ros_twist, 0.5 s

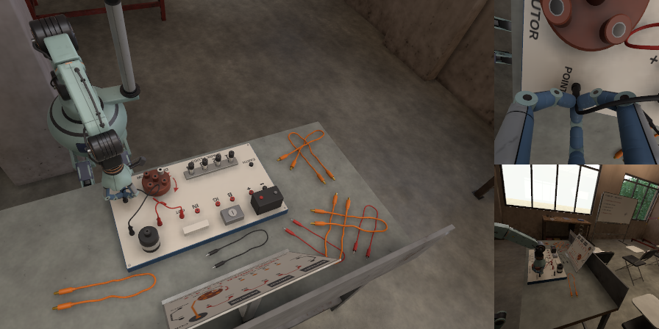R 482 71 69, 1 0 -100, 98 -22 1, 2, tips 0 -10 131, 8 5 131, -7 4 131. Base. Camera 1153 115 1047, -52 32 -79, 40 91 10

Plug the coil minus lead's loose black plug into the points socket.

twist: {linear: {x: 0.000, y: -0.001, z: -0.023}, angular: {x: 0.00, y: 0.00, z: 0.00}}
gripper: {position: 0.000}
thumb: {thumb_x: 0.000, thumb_y: 0.004, thumb_z: -0.003}
index: {index_x: -0.004, index_y: -0.002, index_z: -0.004}
middle: {middle_x: 0.004, middle_y: -0.002, middle_z: -0.004}
cmd_vel: {linear: {x: 0.000, y: 0.000}, angular: {z: 0.000}}
